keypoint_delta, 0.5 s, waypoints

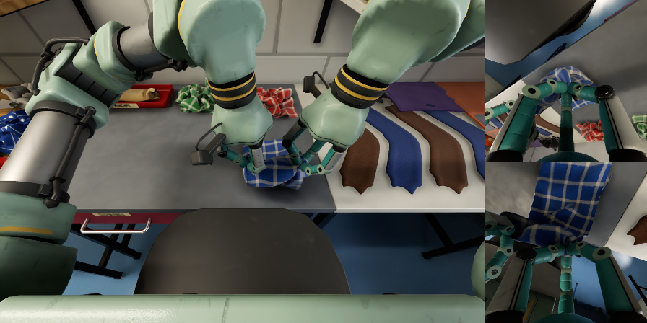R 120 284 221, -17 98 0, 95 17 -26, 3, tips 0 -10 143, 8 3 142, -8 5 143. L 16 284 221, 17 99 0, -98 17 7, 2, tips 0 10 144, 8 -2 142, -7 -3 142. Base. Head 0 52. Camera 1207, 0 79 62, 100 0 0

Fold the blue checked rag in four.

R504505521488499502513503495t500518489i476488481m525485479 L504505520485502501516497499t500480487i474512480m524514480 B500501500
